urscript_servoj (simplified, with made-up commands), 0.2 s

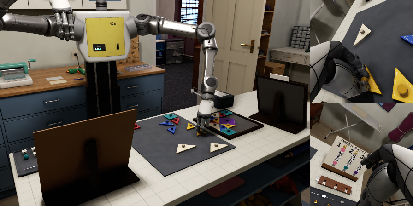R joints 73 71 -29 115 -102 102 -127, 531 -239 1318, 0 0 -100, 100 0 0, 104, tips 9 -10 133, 25 112 135, 7 113 135, -11 113 131. L joints 66 66 -114 88 11 2 76, 638 338 849, 0 0 -100, -77 64 0, 7, tips 17 -39 134, 26 -63 135, 7 -62 135, -11 -43 69. Torso joints 822. Base. Camera 1603 -327 1423, -86 37 -35, 39 92 0
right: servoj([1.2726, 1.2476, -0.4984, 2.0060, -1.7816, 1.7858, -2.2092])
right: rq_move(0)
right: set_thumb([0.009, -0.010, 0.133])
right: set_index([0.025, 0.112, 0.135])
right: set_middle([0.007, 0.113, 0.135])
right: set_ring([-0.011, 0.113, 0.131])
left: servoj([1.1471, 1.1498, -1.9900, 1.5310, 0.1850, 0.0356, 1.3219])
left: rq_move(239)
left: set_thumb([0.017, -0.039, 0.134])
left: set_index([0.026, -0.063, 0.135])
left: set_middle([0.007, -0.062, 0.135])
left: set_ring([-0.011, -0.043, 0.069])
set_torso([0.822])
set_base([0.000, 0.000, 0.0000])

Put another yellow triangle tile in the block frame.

right: servoj([1.2728, 1.2472, -0.4986, 2.0049, -1.7818, 1.7858, -2.2099])
left: servoj([1.1466, 1.1497, -1.9883, 1.5328, 0.1848, 0.0334, 1.3220])
left: rq_move(255)
left: set_thumb([0.017, -0.049, 0.131])
left: set_index([0.025, -0.060, 0.134])
left: set_middle([0.006, -0.058, 0.133])
left: set_ring([-0.011, -0.043, 0.066])
set_base([0.000, 0.000, -0.0001])
